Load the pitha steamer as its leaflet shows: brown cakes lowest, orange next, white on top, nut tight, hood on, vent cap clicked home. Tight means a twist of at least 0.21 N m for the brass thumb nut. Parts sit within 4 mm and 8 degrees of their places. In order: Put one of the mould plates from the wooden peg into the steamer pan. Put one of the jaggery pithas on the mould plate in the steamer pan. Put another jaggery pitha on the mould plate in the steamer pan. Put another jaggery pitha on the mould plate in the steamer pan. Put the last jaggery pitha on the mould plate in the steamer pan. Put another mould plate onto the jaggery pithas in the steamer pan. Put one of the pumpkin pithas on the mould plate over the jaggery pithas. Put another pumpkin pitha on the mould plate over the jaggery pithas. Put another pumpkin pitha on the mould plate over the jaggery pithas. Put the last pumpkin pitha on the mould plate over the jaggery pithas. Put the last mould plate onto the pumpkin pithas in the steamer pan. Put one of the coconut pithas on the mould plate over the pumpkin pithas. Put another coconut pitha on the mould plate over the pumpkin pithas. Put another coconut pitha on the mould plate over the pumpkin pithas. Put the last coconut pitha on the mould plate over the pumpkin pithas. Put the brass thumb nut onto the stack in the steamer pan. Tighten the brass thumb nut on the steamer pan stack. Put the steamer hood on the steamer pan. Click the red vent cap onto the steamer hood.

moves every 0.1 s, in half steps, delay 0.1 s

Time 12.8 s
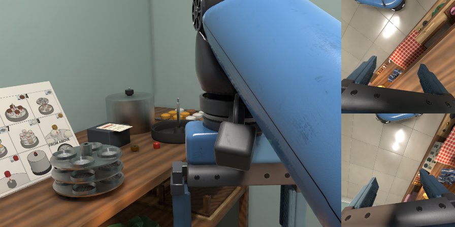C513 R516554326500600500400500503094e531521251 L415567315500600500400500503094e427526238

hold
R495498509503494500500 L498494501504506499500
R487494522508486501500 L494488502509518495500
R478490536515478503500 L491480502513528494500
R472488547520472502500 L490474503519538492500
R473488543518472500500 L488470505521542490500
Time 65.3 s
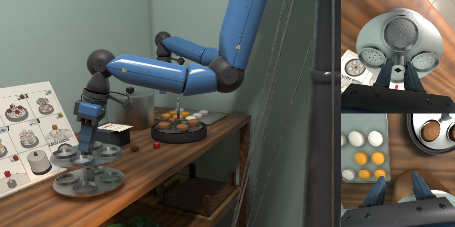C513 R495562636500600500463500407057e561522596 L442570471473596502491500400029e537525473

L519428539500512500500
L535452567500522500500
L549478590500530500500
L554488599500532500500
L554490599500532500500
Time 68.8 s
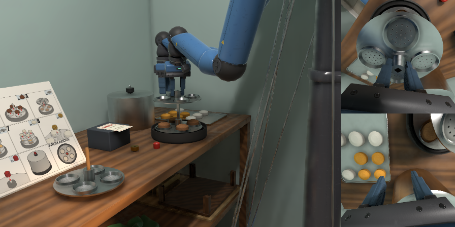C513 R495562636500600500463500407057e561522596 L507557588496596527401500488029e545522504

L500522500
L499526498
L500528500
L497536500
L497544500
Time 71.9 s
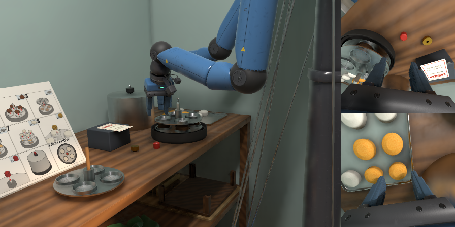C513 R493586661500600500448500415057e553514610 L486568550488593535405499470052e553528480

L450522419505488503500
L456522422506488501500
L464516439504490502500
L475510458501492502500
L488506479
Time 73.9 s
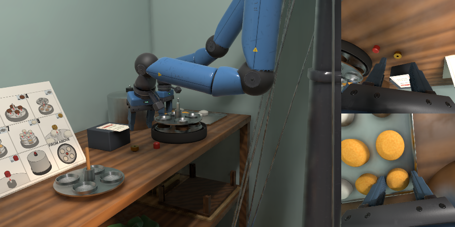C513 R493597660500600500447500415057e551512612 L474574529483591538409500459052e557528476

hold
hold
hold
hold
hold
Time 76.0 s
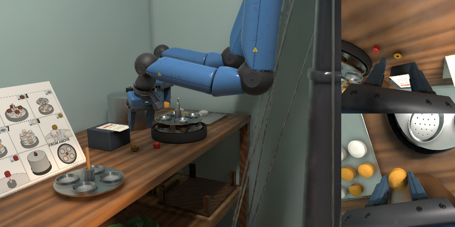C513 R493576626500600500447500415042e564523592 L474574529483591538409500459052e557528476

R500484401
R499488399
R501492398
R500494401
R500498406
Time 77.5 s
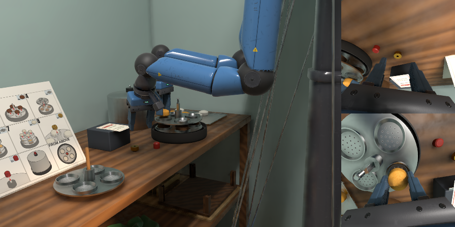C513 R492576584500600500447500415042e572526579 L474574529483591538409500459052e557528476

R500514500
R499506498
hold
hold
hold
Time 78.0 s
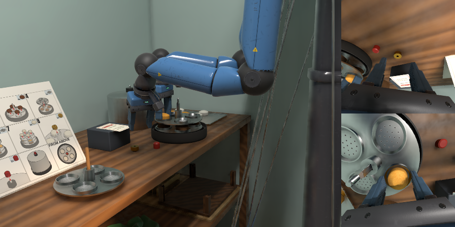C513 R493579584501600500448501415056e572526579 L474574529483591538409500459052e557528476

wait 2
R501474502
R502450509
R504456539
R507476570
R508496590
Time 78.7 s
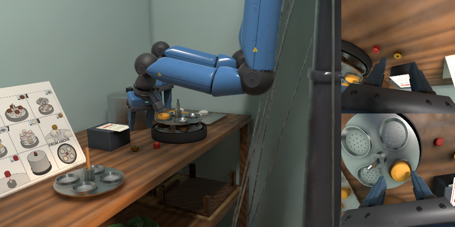C513 R493571587500600500448501415056e571526579 L474574529483591538409500459052e557528476

R510512599
R511520600
R511520600
R510518599
R510518599
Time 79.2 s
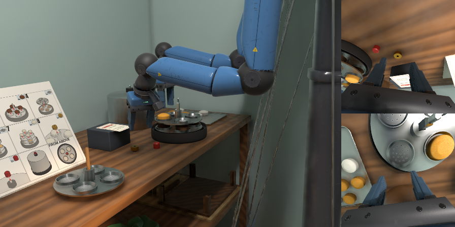C513 R496574614501600500448500415056e570526586 L474574529483591538409500459052e557528476

R510520599
R508520600
R508520600
R510520599
R510518599
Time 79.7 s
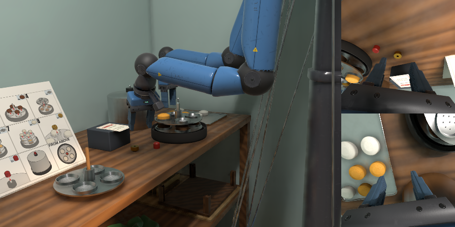C513 R498579641501600500448500415056e564522596 L474574529483591538409500459052e557528476

R510518599
R510518596
R509516592
R508512575
R505508553
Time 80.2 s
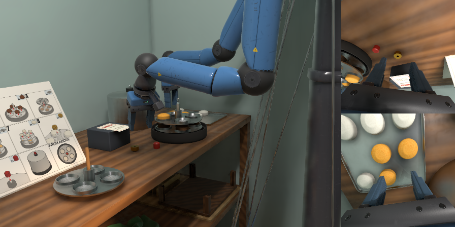C513 R502585670501600500448500415056e556513615 L474574529483591538409500459052e557528476

R502504524
hold
hold
hold
R500500500
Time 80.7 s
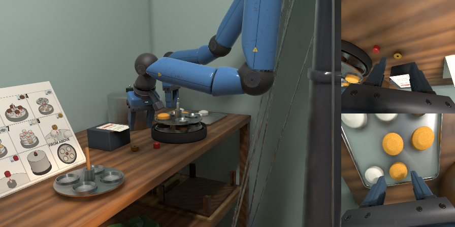C513 R502586675501600500448501415056e555511617 L474574529483591538409500459052e557528476

R498514501498500501500
R498538501
R500550500
R502546499
R502530499
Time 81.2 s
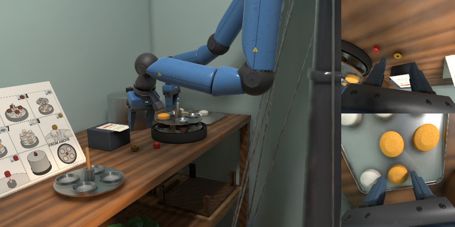C513 R502593675500600500448500415056e553509619 L474574529483591538409500459052e557528476

hold
R500500500
R500500500500502500484
hold
hold
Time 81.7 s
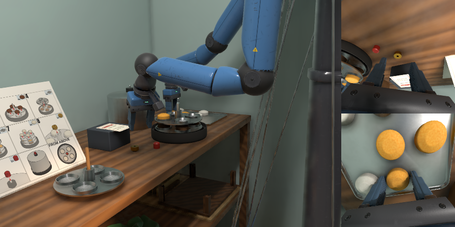C513 R502597675500600500447500415056e551507621 L474574529483591538409500459052e557528476

hold
hold
hold
hold
hold
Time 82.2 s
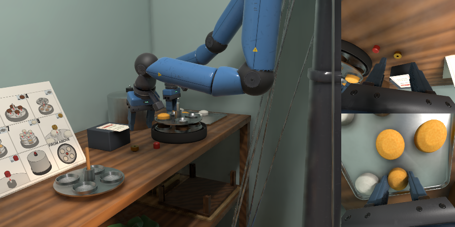C513 R502597675500600500447500415043e551507621 L474574529483591538409500459052e557528476

hold
R500492500
R500484500
R500476500
R500466497
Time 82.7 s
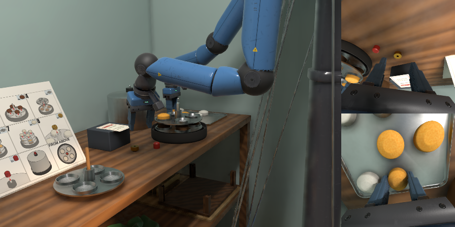C513 R502595675500600500447500415042e552508620 L474574529483591538409500459052e557528476

R501456492
R502454480
R501460457
R502470433
R503476414500500500500
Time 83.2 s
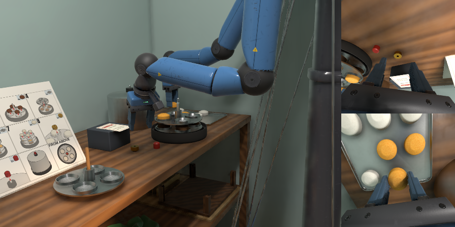C513 R502583666500600500447500415042e558516610 L474574529483591538409500459052e557528476

R503478404
R503478398
R504478395
R502480394
R502482394
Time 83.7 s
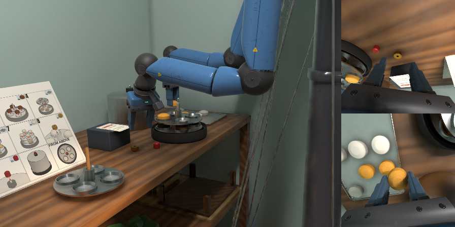C513 R503578641500600500447500415042e567523596 L474574529483591538409500459052e557528476

R502482394
R504484392
R504488392
R503490398
R502494418
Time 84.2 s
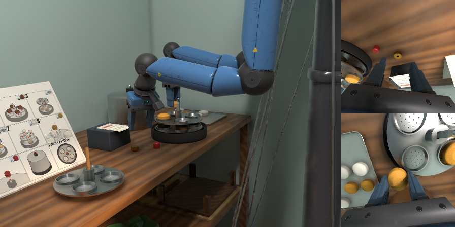C513 R504573612500600500447500415042e576527584 L474574529483591538409500459052e557528476

R501496442
R501498470
R501500492
hold
hold
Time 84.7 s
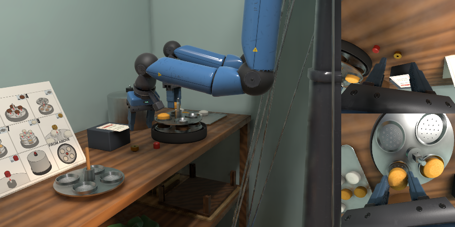C513 R504572602500600500447500415042e580528581 L474574529483591538409500459052e557528476

R497514500
R497526500
R500528500
R500524500500498500515
R500514500
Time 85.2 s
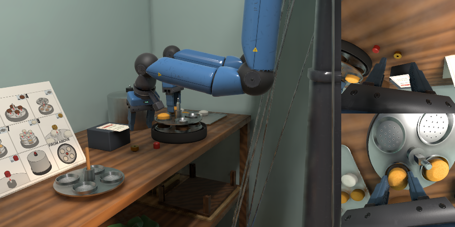C513 R503578602500600500447500415042e580528581 L474574529483591538409500459052e557528476

R500504500
hold
R500500500
hold
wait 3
R500476500
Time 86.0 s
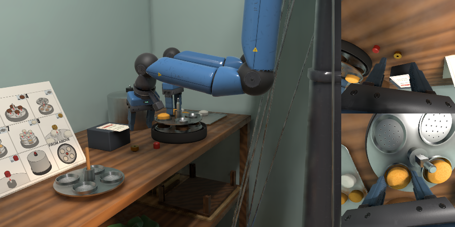C513 R503579602500600500448500415057e580528581 L474574529483591538409500459052e557528476

R501454504
R503450526
R505462550
R506486573
R506510589
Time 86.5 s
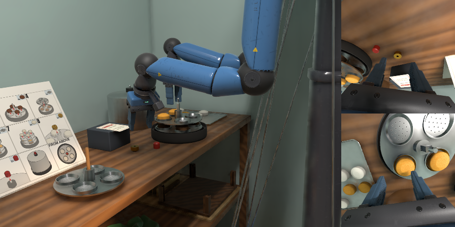C513 R504569610500600500448500415057e578527582 L474574529483591538409500459052e557528476

R507526593
R508534590
R509540586
R508542584
R507542583
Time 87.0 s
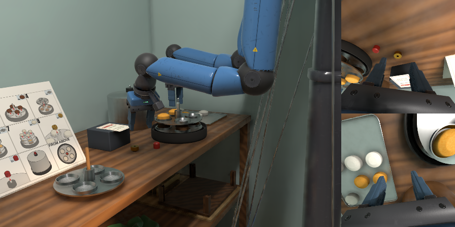C513 R506578634500600499448499415057e573526589 L474574529483591538409500459052e557528476

R506540579
R506532563
R505522543
R501510520
hold
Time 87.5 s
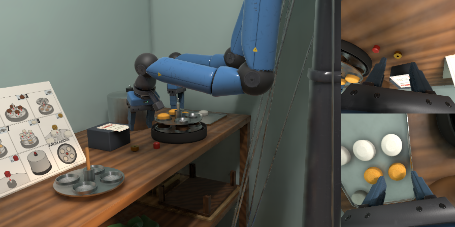C513 R508586651500600499448500415057e568523598 L474574529483591538409500459052e557528476

hold
hold
R500526500
R501550502
R501552502
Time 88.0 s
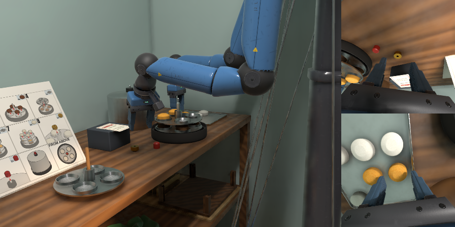C513 R508590651500600500448500415057e567523598 L474574529483591538409500459052e557528476

R500540500
R499520498
R499504498
hold
R502500499501502502484
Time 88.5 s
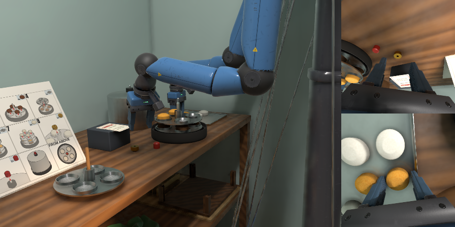C513 R508597651500600500448500415057e566522599 L474574529483591538409500459052e557528476

hold
R501500502500500500500
hold
hold
hold
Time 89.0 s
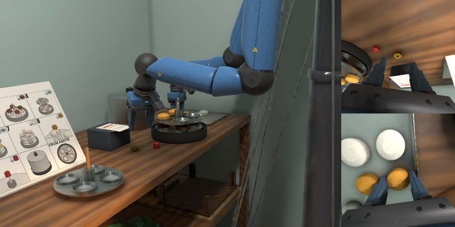C513 R508597651500600500448500415047e567523599 L474574529483591538409500459052e557528476

hold
hold
hold
hold
R500492500
R500484500
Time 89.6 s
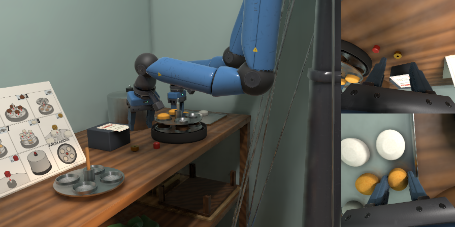C513 R508597651500600500448500415043e567523599 L474574529483591538409500459052e557528476

R500474500
R500466497
R502456490
R506450479
R511454457
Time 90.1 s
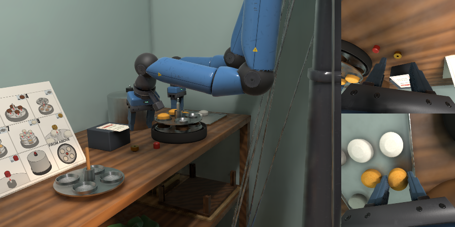C513 R508589651500600500448500415042e568523598 L474574529483591538409500459052e557528476

R514460436
R519464419
R522464408
R524464401
R525466399
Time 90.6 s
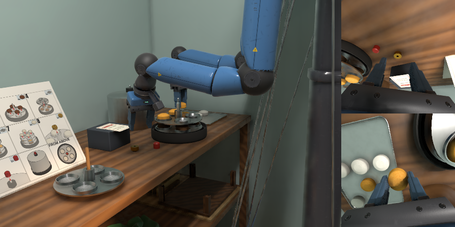C513 R512578632500600501448500415042e578527587 L474574529483591538409500459052e557528476

R523472397
R525482396
R524492394
R525500399
R520504418
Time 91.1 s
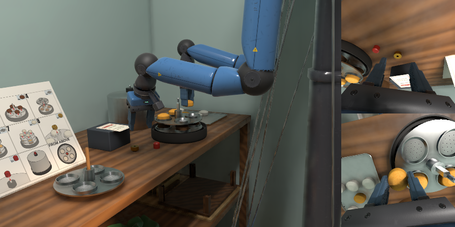C513 R519571604500600501448501415042e593529577 L474574529483591538409500459052e557528476

R514508442
R507506471
hold
R499500498
hold
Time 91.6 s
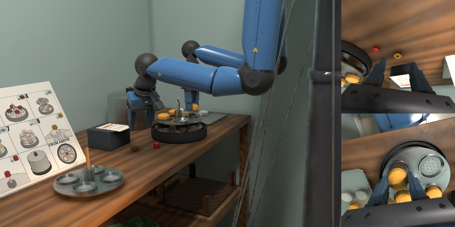C513 R522572591500600500448500415042e599528576 L474574529483591538409500459052e557528476

R500502500
R500514500
R500524500
R500526500
R500524500500500500514
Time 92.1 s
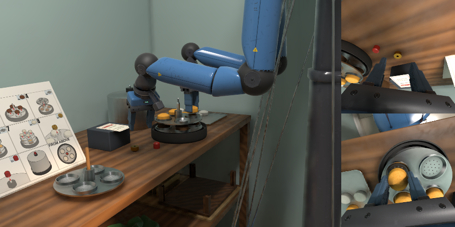C513 R522576591500600500448500415042e600528576 L474574529483591538409500459052e557528476

R500514500
R500506500
hold
hold
hold
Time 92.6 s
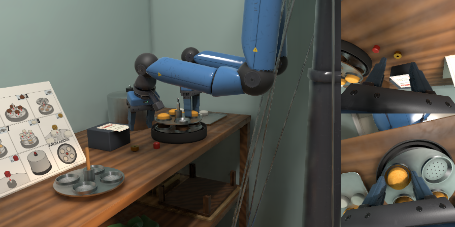C513 R522579591500600500448500415056e600528576 L474574529483591538409500459052e557528476

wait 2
R500470500
R499446508
R498458544
R494486580
R492508600
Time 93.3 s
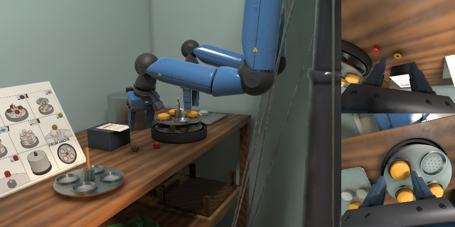C513 R521571595499600500448500415056e598528576 L474574529483591538409500459052e557528476

R492520606
R492524609
R493526607
R493526607
R493526607
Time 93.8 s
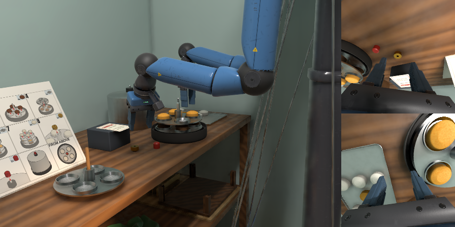C513 R519576623500600499448499415056e586528581 L474574529483591538409500459052e557528476

R493526607
R493526607
R492524606
R492522600
R494518580
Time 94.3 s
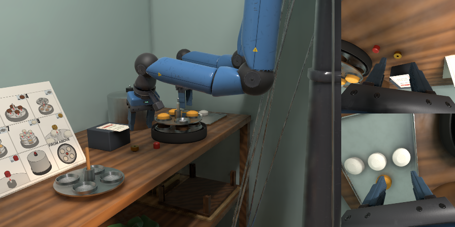C513 R517584655500600499448499415056e571524599 L474574529483591538409500459052e557528476

R496514558
R499506530
R499500508
hold
hold
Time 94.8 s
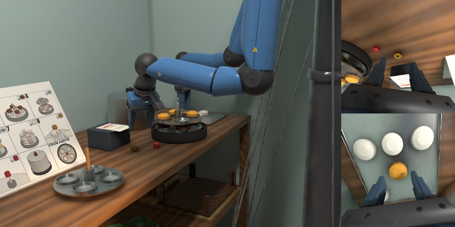C513 R517586666500600500448500415056e568521605 L474574529483591538409500459052e557528476

hold
R500526500
R500550500
R500552500
R500540500
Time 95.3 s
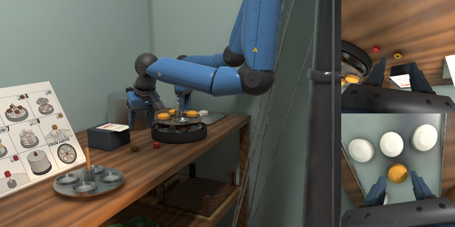C513 R517592666500600500448500415056e568521605 L474574529483591538409500459052e557528476

R502522499
hold
hold
R500498500500500500484
hold
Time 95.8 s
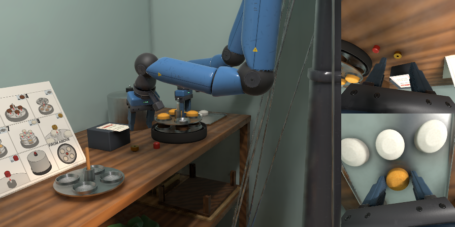C513 R517597666500600500448500415056e567521606 L474574529483591538409500459052e557528476

hold
hold
hold
hold
hold
hold
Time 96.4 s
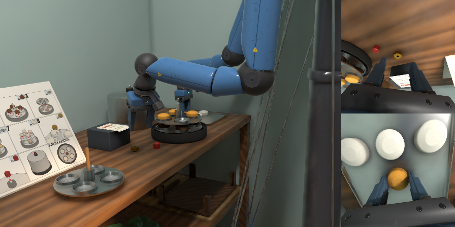C513 R517597666500600500448500415045e567521606 L474574529483591538409500459052e557528476

hold
hold
R500492500
R500484500
R502474499
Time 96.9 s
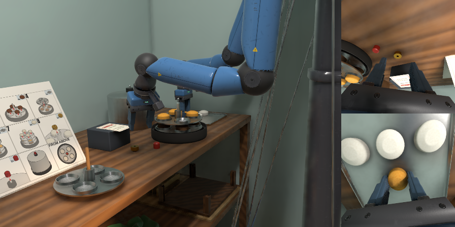C513 R517596666500600500448500415042e567521606 L474574529483591538409500459052e557528476

R500464497
R501456492
R497448481
R497450459500500503500
R496456436501500504500
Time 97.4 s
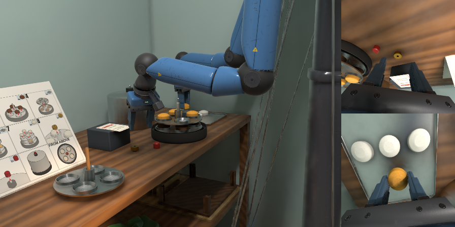C513 R516585663499600500447500415042e569522603 L474574529483591538409500459052e557528476

R493458417502500506500
R493456407501500507500
R493454401499500506500
R493452401499500506500
R492452400501500507500
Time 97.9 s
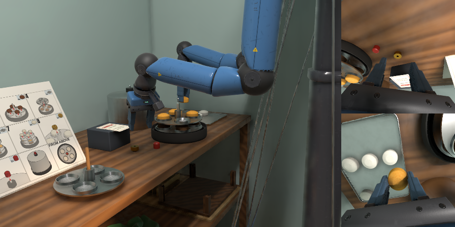C513 R514571636493600502447498415042e580527586 L474574529483591538409500459052e557528476

R492454400501500507500
R492454400501500507500
R492456400499498506500
R492462397499498506500
R492468394498500504500
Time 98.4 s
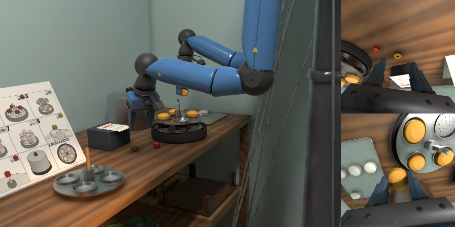C513 R512558609487599504448497415042e589529578 L474574529483591538409500459052e557528476

R493476391497500503500
R491484390495500504500
R491496390494500502500
R492514394493500498500
R497550419495500488500
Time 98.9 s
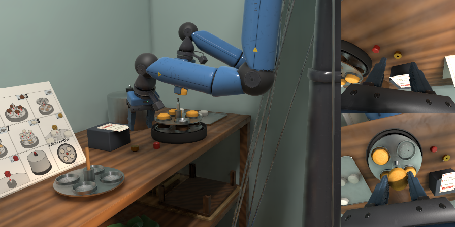C513 R510555582485599502448494415042e593529577 L474574529483591538409500459052e557528476

R501578452496500480500
R503576479497500481500
R503558495498498486500
R502532499
R502508499500500497500
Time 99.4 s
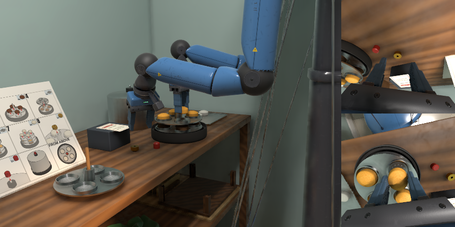C513 R511572573500600500448500415042e590529577 L474574529483591538409500459052e557528476

hold
R500498500
R498502501
R498514501
R498524501
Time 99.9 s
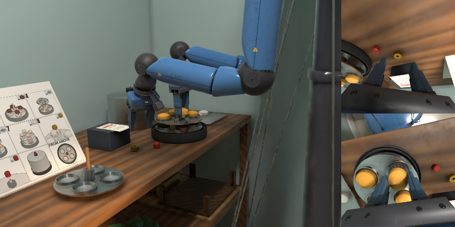C513 R511573573500600500448500415042e589529577 L474574529483591538409500459052e557528476

R500526500
R500522500498500501515
R500514500
R502506499
hold
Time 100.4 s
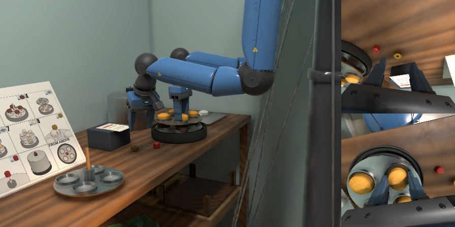C513 R510579573500600499448499415048e590529577 L474574529483591538409500459052e557528476

R500500500
hold
R500500500
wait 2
R500476500 L487492475500484500500
R503452503 L472482448500468497500
R515448524 L461478426498454494500
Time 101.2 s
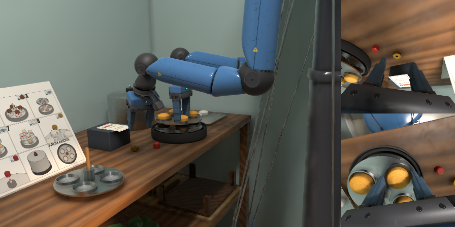C513 R510575573500600499448499415057e590529577 L472573525480591537413500452052e557528475

R531458550 L454478414495444494500
R542478569 L453480406495440494500
R547494581 L452484405496440493500
R548504588 L452490405496440493500
R546508589 L450496403495440494500
